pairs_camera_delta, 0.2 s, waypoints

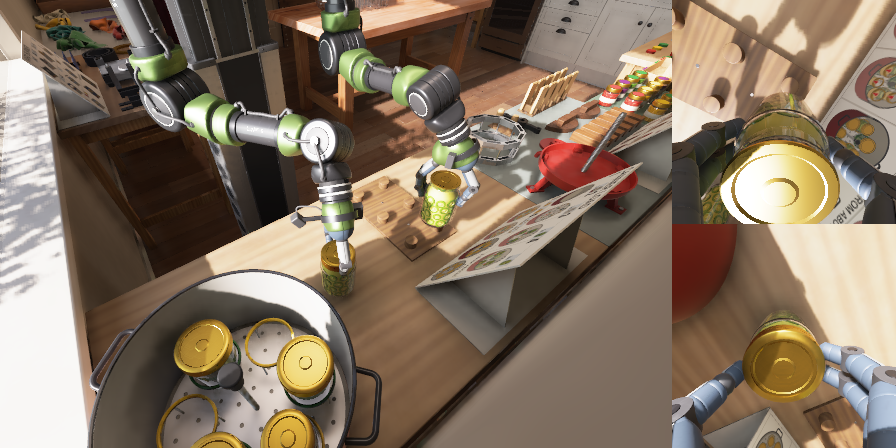R 6 62 645, 2 68 74, -21 -72 66, 64, tips 0 -42 144, 12 40 145, -12 39 145. L 248 -68 718, 2 68 73, 86 36 -36, 70, tips 0 43 145, 12 -43 146, -12 -44 147. Base. Camera 641, -2 -68 -73

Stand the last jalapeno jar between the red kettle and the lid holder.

R: position x=-3 y=+7 z=+9 rotation rx=+0.3 ry=+22.8 rz=+25.2 grip=-14 thumb thumb_x=+0 thumb_y=+32 thumb_z=-8 index index_x=+0 index_y=-26 index_z=-4 middle middle_x=+0 middle_y=-25 middle_z=-4 | L: position x=+1 y=-1 z=-2 grip=-15 thumb thumb_x=+0 thumb_y=-32 thumb_z=-8 index index_x=+0 index_y=+26 index_z=-5 middle middle_x=+0 middle_y=+28 middle_z=-5
